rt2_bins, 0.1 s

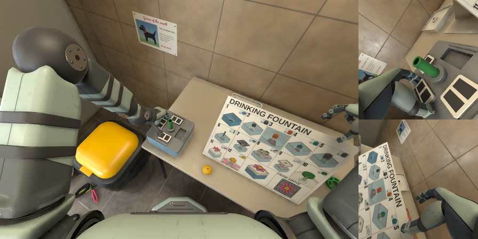R 342 -448 315, 1 0 -100, 100 0 1, 62, tips 13 4 106, 20 78 106, 5 79 105, -8 34 55. L 496 83 91, 2 3 -100, -86 51 0, 60, tips 13 -3 105, 20 -76 105, 5 -76 105, -8 -35 48. Base. Head 0 57. Camera 124 -1 700, 54 0 -84, 0 -100 0

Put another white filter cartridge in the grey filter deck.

0 128 128 128 128 128 128 28 128 128 128 128 128 128 128 128 128 128 128 128 128 128 129 128 128 128 47 128 128 128 128 128 128 128 127 128 128 128 129 128 128 128 128 128
